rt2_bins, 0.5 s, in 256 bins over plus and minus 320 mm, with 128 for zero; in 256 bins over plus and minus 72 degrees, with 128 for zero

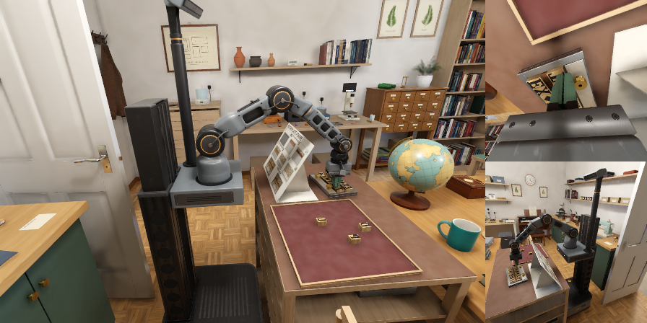R 611 23 66, 1 0 -100, -100 7 -1, 0. Base. Camera 153 -907 574, 3 93 -38, 100 -5 -3

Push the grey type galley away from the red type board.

0 135 119 128 128 129 222 254 128 128 128
